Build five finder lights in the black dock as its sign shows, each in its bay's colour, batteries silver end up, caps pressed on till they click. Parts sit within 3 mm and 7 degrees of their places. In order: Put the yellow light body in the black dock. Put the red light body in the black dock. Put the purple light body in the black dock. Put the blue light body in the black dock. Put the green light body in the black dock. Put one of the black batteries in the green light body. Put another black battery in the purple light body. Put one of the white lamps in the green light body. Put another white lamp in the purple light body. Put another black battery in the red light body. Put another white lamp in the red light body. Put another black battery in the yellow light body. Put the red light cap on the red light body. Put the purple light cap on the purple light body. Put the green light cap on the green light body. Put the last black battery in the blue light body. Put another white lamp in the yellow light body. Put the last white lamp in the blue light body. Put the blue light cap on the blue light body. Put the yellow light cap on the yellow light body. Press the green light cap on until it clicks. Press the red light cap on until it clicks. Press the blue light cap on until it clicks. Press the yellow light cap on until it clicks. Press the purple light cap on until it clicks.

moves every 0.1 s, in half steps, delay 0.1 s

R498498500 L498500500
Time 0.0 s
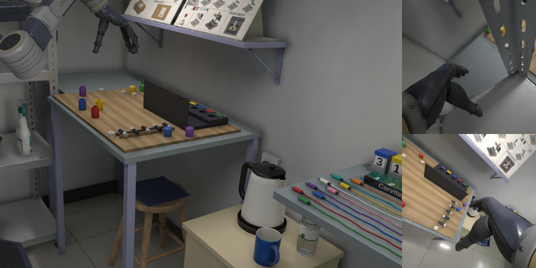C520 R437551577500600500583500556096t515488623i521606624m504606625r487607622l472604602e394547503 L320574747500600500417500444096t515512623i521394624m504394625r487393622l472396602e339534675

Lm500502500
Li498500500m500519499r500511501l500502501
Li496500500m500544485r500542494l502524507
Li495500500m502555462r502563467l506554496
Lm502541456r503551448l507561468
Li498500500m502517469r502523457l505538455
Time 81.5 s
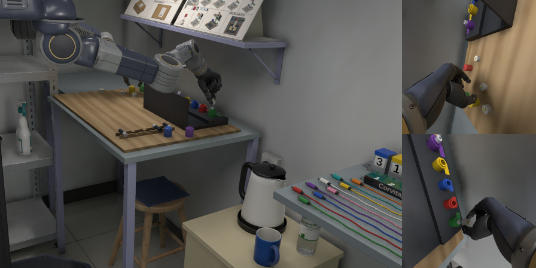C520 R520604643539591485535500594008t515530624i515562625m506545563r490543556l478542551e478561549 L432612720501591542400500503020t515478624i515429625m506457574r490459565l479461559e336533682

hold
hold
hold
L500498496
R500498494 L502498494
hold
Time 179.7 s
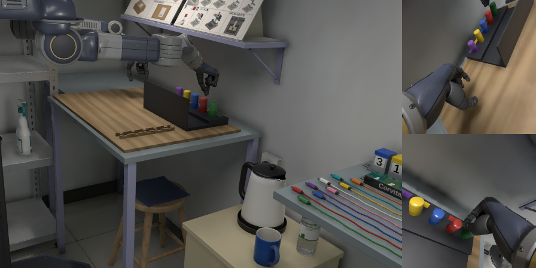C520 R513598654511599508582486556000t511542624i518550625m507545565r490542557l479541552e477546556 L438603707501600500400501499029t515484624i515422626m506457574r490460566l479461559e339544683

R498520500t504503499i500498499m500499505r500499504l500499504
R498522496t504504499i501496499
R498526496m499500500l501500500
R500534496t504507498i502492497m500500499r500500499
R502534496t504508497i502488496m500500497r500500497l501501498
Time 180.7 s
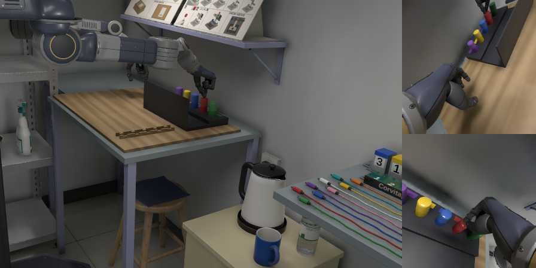C520 R512602655512599509582485555000t512547622i521551626m506544565r490541558l479540553e476548557 L438603707501600500400501499029t515484624i515422626m506457574r490460566l479461559e340544683

R498474498m500501498r499501499e500482504
R485470517i500489496r499501499l500501499e489482523
R466480536t506509498i500488496m500501499e475492544
R457494547r500501499e463498556
R461500546t506507499i500491497
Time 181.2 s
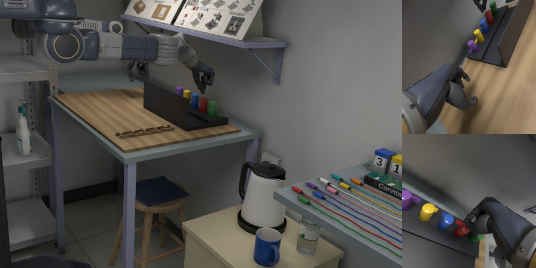C520 R507598663511599508582486555000t509545623i517550625m506545563r490543556l478542551e472545564 L438603707500600500400500499029t515484624i515422626m506457574r490460566l479461559e339544683

R476508529t507508498i502491497m500500501r500500501
R491516511t507504499i501494498l501500501
R498518500t506498501i500501501m500499505r500499504l501498503
R500522496m500499507r500498506l501498505
R498524496t505500500i500499500m500499507r500498506l500498505
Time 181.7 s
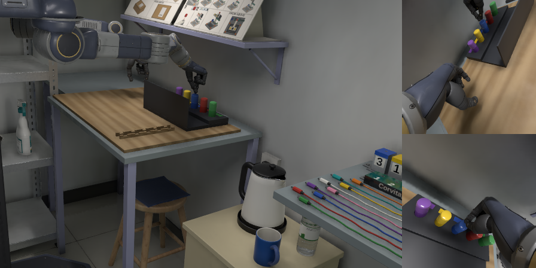C520 R504601668511599508582486555000t509544623i517551626m506544566r490542559l479541553e468547569 L439603707500600500400500499029t515484624i515422626m506457574r490460566l479461559e339544683

R498532494t505504498i501493497m500500503r500499503
R500532496t505507497i502489496m500500498r500501498l500501499
Rt506506498i502487495r500500497l501501498
Rt506507498m500500497r500500497l501501498
Rm500500497r500501497l501501498
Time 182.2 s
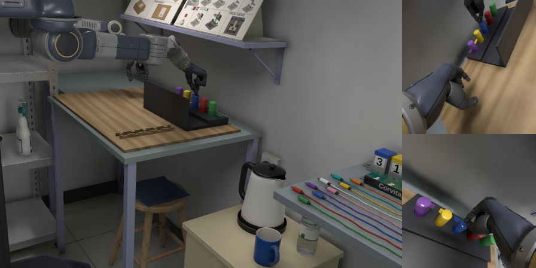C520 R504602668512599510582484555000t510548621i519551626m506544568r490541561l479540555e468548569 L438603707500600500400500499029t515484624i515422626m506457574r490460566l479461559e340544683

Ri500488495m500500497r500501497l500501498
R498530494m500500497l500500498
Rt505507499i499487495m500501497r500501498l500500498
R498510494
R498482494r500501498l500501499
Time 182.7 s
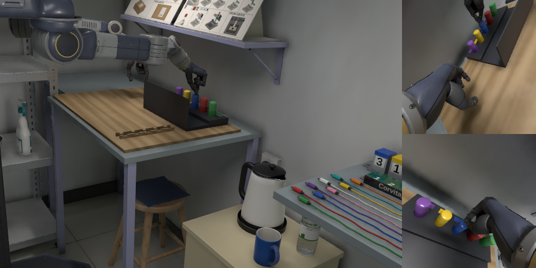C520 R503602668512599509582485555000t508548622i517550625m506544564r490542557l478541552e468548569 L438603707501600500400501499029t515484624i515422626m506457574r490460566l479461559e340544683

R494470504500496498500t508502500i501494498r500501499
R481474519506488494500t508497502i500502501m500499504r500499503l501499503
R469488526508482492500m500499507r500498506l501498505e494498508
R468496528508482492500t507500501i500499500m500499507r500498507l501498505e492500508
R472498530510482491500t506504499i500496499m500500505l500499503e493504512
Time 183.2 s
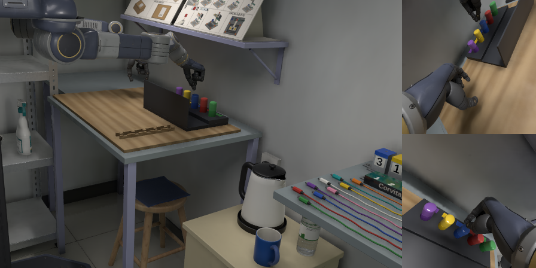C520 R499598673515598513576480562000t509544624i517550625m506544568r490541561l479540555e467546570 L438603707500600500400500499029t515484624i515422626m506457574r490460566l479461559e339544683

R474500532510482491500t506505499i500494498m500500502
R479506521506488494500t506504499i500495498m500500498r500500498l500501499
R488512509504494496500t506500500i501500500m500500499r500500499l501500500
R496516500t506498501i501502501m500500501r500500501l500500501
R498520496t506499500m500500503l500499502
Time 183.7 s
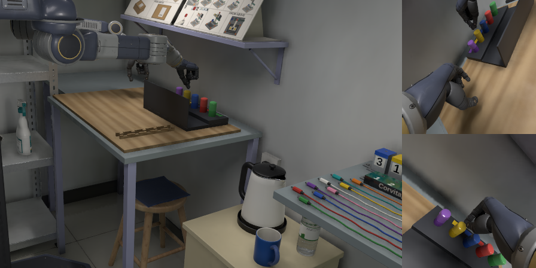C520 R494600679519596520567472569000t509543624i517549625m506543570r490541562l479540557e466548571 L439603707500600500400500499029t515484624i515422626m506457574r490460566l479461559e339544683

R500524496t505500500i500501500m500500503r500500502l500500502
R500530496t505504499i501494498m500500501l501500500
R500532496t505506498i502489496m500500497r500500497l501501498
Rt505505498i502488495
Rm500500497l500500498
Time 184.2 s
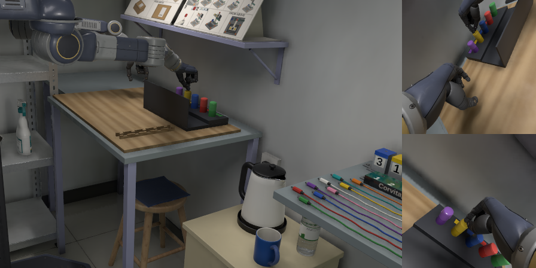C520 R494602679520596521566471569000t510550621i520552626m506543571r490541563l479540557e465550572 L438603707501600500400501499029t515484624i515422626m506457574r490460566l479461559e340544683

Rt505504499i499490496m500500497r500500497l500500498
R500528496496500502500m500500497l500500498
Rt505505499i499490496m500500497r500500497l500501498
R500526494i499490496m500500497r500501497l500501498
R502502494
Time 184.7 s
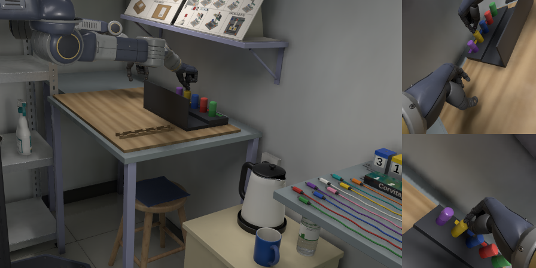C520 R494602680520596522566471569000t510549621i520549625m506544567r491541559l479540554e465550572 L438603707501600500400501499029t515484624i515422626m506457574r490460566l479461559e340544683

R502474496i499489496m500500497r499501498l500501498
R491466513498496500500t507506499m500501498r499501499
R472476530500492500500m500501498r499501499e472488530
R458492543502488500500t506497502i498502500m500500502r500500501l501499501e456498543
R459498547502486500500t506496502i498503501m500499505r500499505l501498504
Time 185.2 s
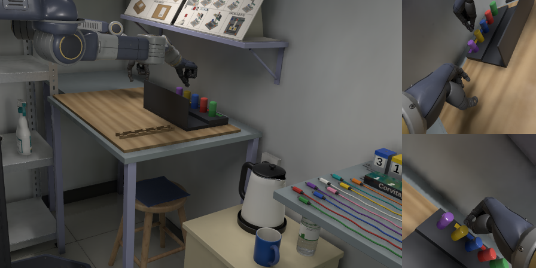C520 R491598685518596521564473572000t509547622i518547624m506545563r490542556l478542552e461548577 L439603707500600500400500499029t515484624i515422626m506457574r490460566l479461559e339544683

R472508534500490500500t507507498i500492497m500499507r500499506l501498505
R487514515t508510497i502489496m500500501r500500501l500500501
R496516502t508504500i501495499m500500497r500501498l500501498
R498520496t507496501i500504501m500500499r500500499l500500499
R500524494t506496501m500500503r500499503l501499502
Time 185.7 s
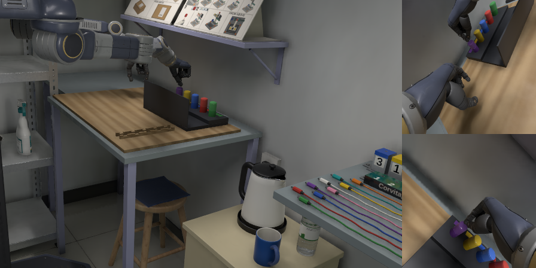C520 R486601692517596522559473576000t508546623i518547624m506544567r490541559l478540554e454550582 L439603707500600500400500499029t515484624i515422626m506457574r490460566l479461559e339544683

R498528494i500504501m500500506r500499505l501499504
R498530494i500502501m500500505
Rt506498502i500498500l500500502
Rt507502501i501493498m500500499l500501500
Rt507505499i502489495m500500497r500500497l500500497
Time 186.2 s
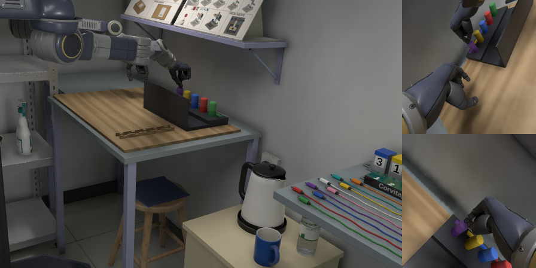C520 R486602692518596523559471575000t508549621i518551625m506543573r490540564l479539558e453551582 L438603707501600500400501499029t515484624i515422626m506457574r490460566l479461559e340544683

R500526496t507503500i501490496
R498532496t507505499i500490496m500500497l501501498
R498538492m500500497r500500497l501501498
R500540492m500500497l501501498
Rt506497502i498498499m500500497r500501497l500500498
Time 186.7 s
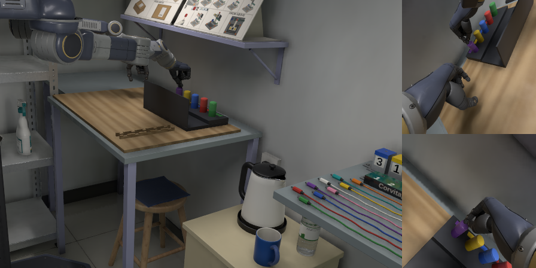C520 R486602692518595524559470575000t509550621i519548625m506544569r490540560l479540554e452552582 L438603707501600500400501499029t515484624i515422626m506457574r490460566l479461559e340544683

Rt506494503i497502500m500500499r500501501l500500501
Rt507496503i499500500m500499502r500500503l500499503
R499538490t508505499i501490496m500499501r500500501l500500501
R500518492t508499501i501494498m500499501r500500501l500500501
R502490498t507482504i499511501m500500502r500500502l500500502
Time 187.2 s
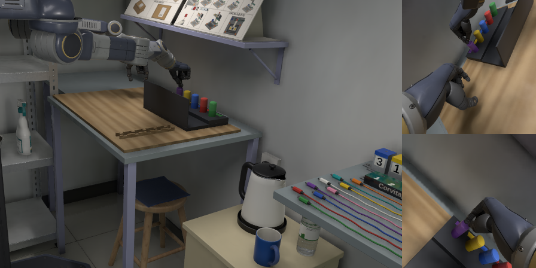C520 R485602692518595524559470575000t507551621i517549625m506544568r490541561l479540555e452552583 L438603707501600500400501499029t515484624i515422626m506457574r490460566l479461559e340544683

R494470498t505471504i498527502m500499504r500499505l500499504
R479462489t505468503i498530501m500500505
R465458476t504474500i498524499m500500502e535472478
R454452467m500500502l501500501e538466472
R450454465t502493500e531470478
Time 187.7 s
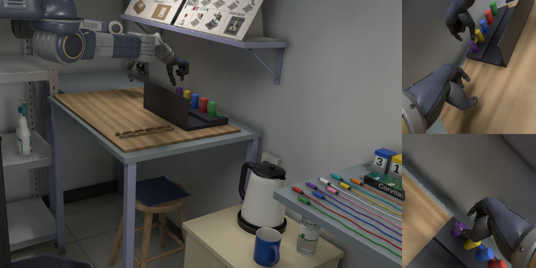C520 R481595690517596522559472576031t514515624i515579625m506544573r490540566l478539559e459545578 L439603707500600500400500499029t515484624i515422626m506457574r490460566l479461559e339544683

R452456469i500502500e521474485
R461464476e513480489
R471474482e508488492
R481482487e502490498
R492490492
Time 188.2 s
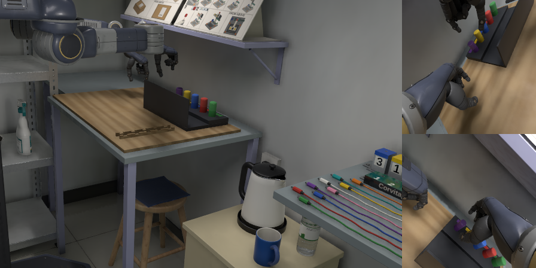C520 R470585684517596522559472576037t515511625i515582625m506543574r490540566l479539559e463540574 L438603707500600500400500499029t515484624i515422626m506457574r490460566l479461559e339544683

hold
R498498496
hold
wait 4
R502500496
hold
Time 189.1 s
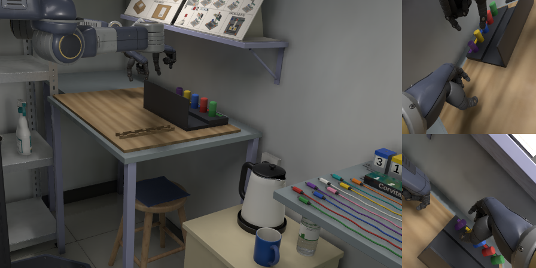C520 R469584684517596522559472576037t515511625i515582625m506543574r490540566l479539559e464539574 L439603707500600500400500499029t515484624i515422626m506457574r490460566l479461559e339544683

hold
hold
hold
hold
hold
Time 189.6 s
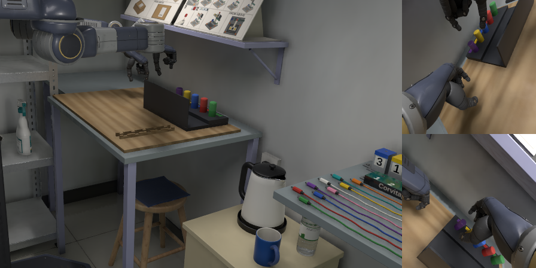C520 R470585683517596522559472576037t515511625i515582625m506543574r490540566l479539559e464539574 L439603707500600500400500499029t515484624i515422626m506457574r490460566l479461559e339544683

hold
hold
hold
hold
hold
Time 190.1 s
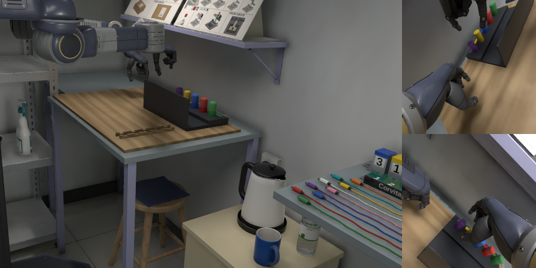C520 R470585683517596522559472576037t515511625i515582625m506543574r490540566l479539559e464539574 L439603707500600500400500499029t515484624i515422626m506457574r490460566l479461559e339544683

done
